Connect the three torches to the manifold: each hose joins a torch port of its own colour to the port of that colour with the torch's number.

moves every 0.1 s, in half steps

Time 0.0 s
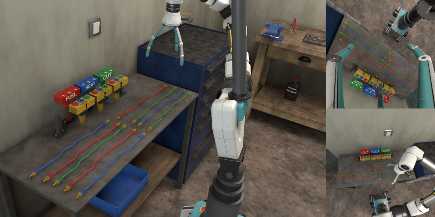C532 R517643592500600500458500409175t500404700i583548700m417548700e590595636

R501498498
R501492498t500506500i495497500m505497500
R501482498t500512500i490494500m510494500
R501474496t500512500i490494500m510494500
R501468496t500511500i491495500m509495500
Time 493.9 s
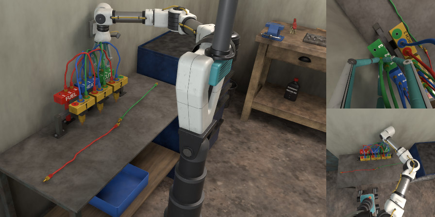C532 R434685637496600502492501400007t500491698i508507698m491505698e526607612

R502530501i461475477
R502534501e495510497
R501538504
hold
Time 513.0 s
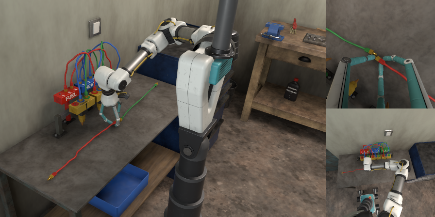C532 R457730576512596524456527414022t500474699i513507699m490507699e518619607

R494498485542500478500i496499500m496500501
R495500487544500477500i495499500m495500501
R495500487544500477500i495499500
R495500487544500479500m498501500
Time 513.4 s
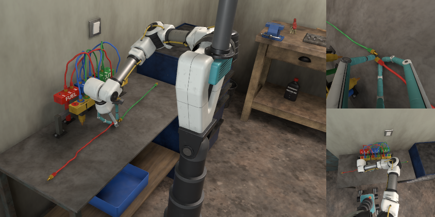C532 R457730576523586545461551423022t500474699i509506700m486506700e503622596

R495500487544500479500i499499500m501502500e419524416
R495502487544500479500i503500499m505502499e421528410
R495502487544500479500i506501499m508501498
R495504487544500477500i507502499m509500498
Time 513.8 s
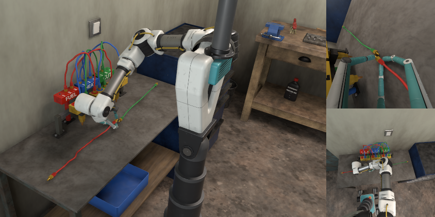C532 R457729575532570564468572438023t500474699i513507699m491508699e490626582

R495504489542500478500i506502499m506498499
R497504488541500480500i501501500m501496500
R498500490530500487500i497499501m496496501
R500498492519500492500i495499501m495499501
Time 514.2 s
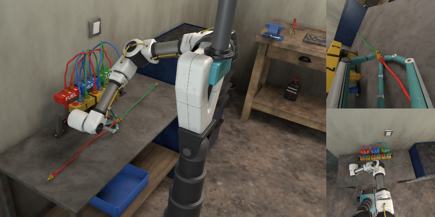C532 R457729575539552576476586454023t500474699i515508700m491504699e483633568

Rm497501501
R501498498i497499500m499502500
R500498500
Rm500501500
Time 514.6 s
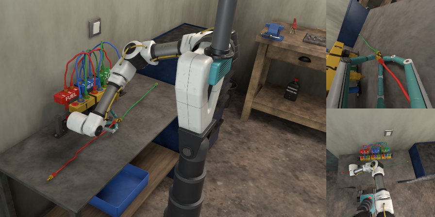C532 R457729575539550577477587456023t500474699i512507700m489506700e482634566

Ri497498499
Rt500503500i498499500m501499500
R501496498t500508500i499499500
Rt500512500
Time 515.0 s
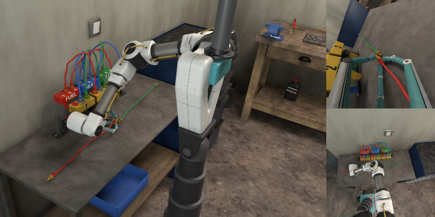C532 R457729575539550577477587456018t500480699i511506700m488506700e482635566

Rt500503500i498499499m502499499
Rt500500499i492496497m508496497
Rt500505497i484491494m515492494
Rt500513495i478488491m522489491
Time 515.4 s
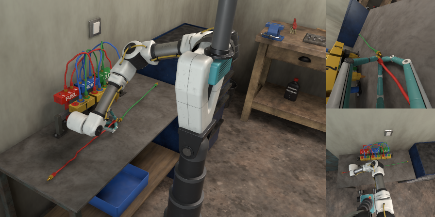C532 R457729575539550577477587456011t500483698i509504699m490503699e482634566

R500496498i479490491
R500494498t500510496
hold
R501496498
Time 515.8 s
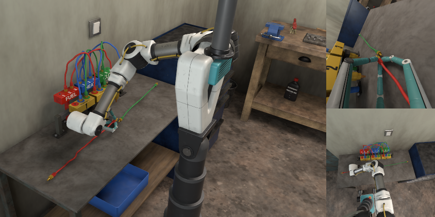C532 R457728575539550577477587456010t500485697i509504699m491503699e482634566

Rt500509497
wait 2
R501482498492498502500t500516494i471486485m530487485
R504462499482498502500t500518494i469485484m532486484
R506432499466496504500i468485483m532486483
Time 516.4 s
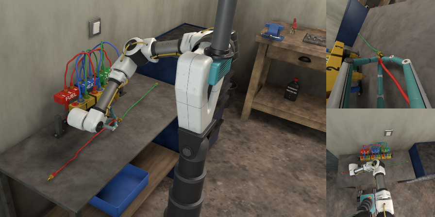C532 R457726575538554575477584451008t500487696i509504699m491503699e483632569

R508410498453494503500t500515495i467485483m532485483e541404603
R502388489437490504500m533485483e564384623
R493374479424486508500i467484482e580384623
R478372460414482512500e598396619
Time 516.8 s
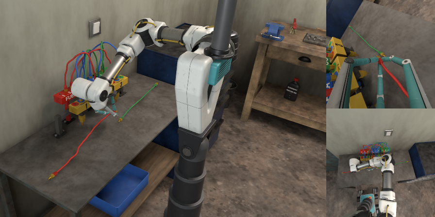C532 R456711572533577554479562424008t500487696i508504699m491503699e491616586

R463376447409478515500e600420602
R448386434410476519500e590444580
R434394429410474521500e578468560
R421404424415474524500i467485482m534486482e557488540
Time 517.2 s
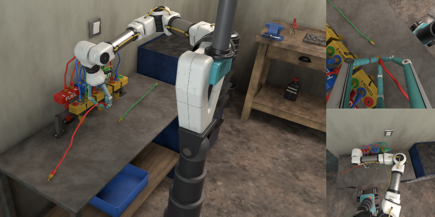C532 R448695560519597514487516402008t500487696i508504699m491503699e505605601

R408416423422476524500e536504524
R397430428428478527500e514514509
R385440439436482525500
R373454468448486522500
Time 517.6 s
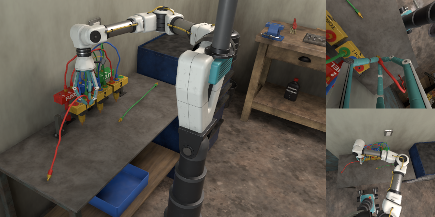C532 R430684546507597477499477403008t500487696i508504699m491503699e508606603

R373468501461488517500
R400486540474492512500t500514496i466486482m535487482
R440500567
R476510573t500518493i468482483m532483483
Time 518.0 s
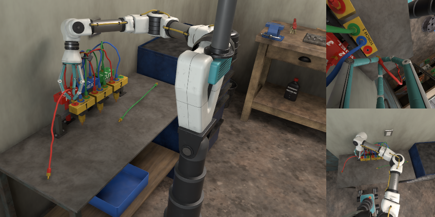C532 R415682551503593463505463407008t500487696i508504699m491504699e503609598

R496516563499500504500
R501512541
hold
hold
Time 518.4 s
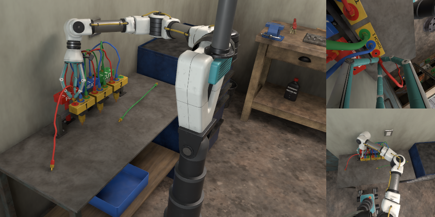C532 R414684558501593463505463407007t500488696i508503699m491502699e504611599

hold
hold
hold
hold
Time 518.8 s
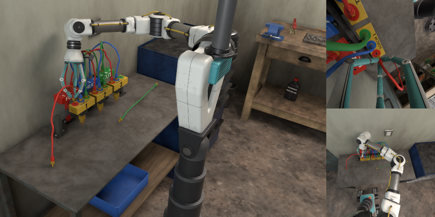C532 R414684558501593463505463407007t500489695i508503699m491502699e504611600

hold
hold
hold
hold
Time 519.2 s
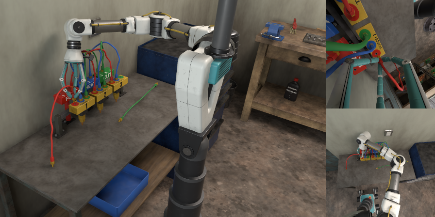C532 R414684558501593463505463407007t500489695i508504699m491503699e505611600

hold
R505500503499500504500e512498509
R510504506500502508500
R510510506500502508500
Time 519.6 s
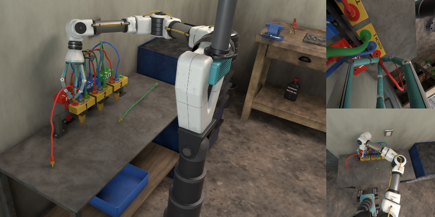C532 R415685559499593463506463407007t500489695i508504699m491503699e506611601

R507510504
R504508499
hold
hold
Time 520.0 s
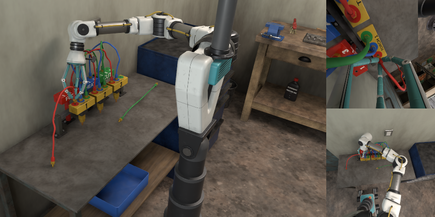C532 R415686559497593463506463407007t500488695i508504699m491503699e508612602

hold
R503500495
R503502493
R503506493498500500500
R501512494
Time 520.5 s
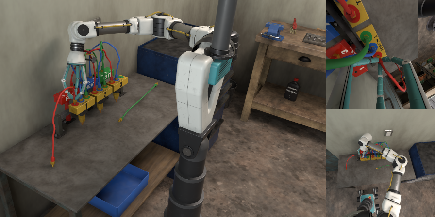C532 R415687559497593463506463407007t500488695i508504699m491503699e508612602

R501518496
R501520496
R501516498
hold
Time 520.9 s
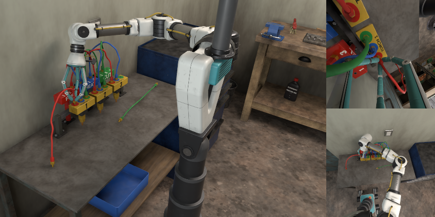C532 R415689559497593463506463407007t500489695i508505699m491504699e508613602

R501512498
hold
hold
hold
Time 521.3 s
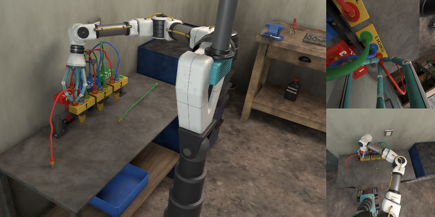C532 R415689559497593463506463407007t500489695i508505699m491504699e508613601

hold
R501502496514500499500t500514496i472483485m530485485
R502500491528500498500t500506500i485491492m517492492
R502496489540500497500t500497504i501500499m501501499
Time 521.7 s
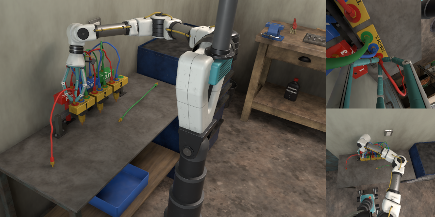C532 R415689559498596471506471405009t500488696i508505699m490504699e507612601

R502496489544502496500t500495504i507503500m495505500
R502494489547502497500t500495503i507503501m495505500e466462477
R500492490545500498500t500496502i506502501
R500490492534500498500i502501500m499501500
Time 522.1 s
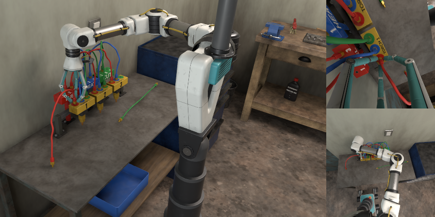C532 R415689559499600494506495400022t500483700i515509699m485509699e501607598

Ri499500500
Ri499500500m501499500
hold
hold
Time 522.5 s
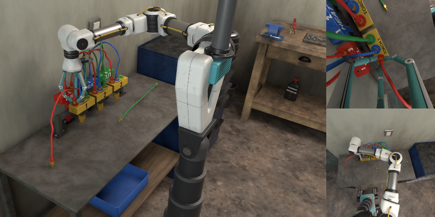C532 R415689559500600500505500400021t500483700i515509699m486508699e499605596

R500498498t500499499
R500498498500502500500t500504499i498499500m502499500
R499498496500516500500t500506499i496498500m504498500
R501498494500528500500t500505500i496498500
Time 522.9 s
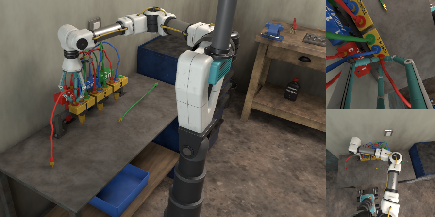C532 R415689559500600501501501400015t500488699i513507699m488507700e499605596

R501500494500526500500t500504500i496498500m499500500
R501502496500518500500t500503499i495497498m505497498
Rt500511496i485491494m516491494
R501498498t500518493i476487489m525486489
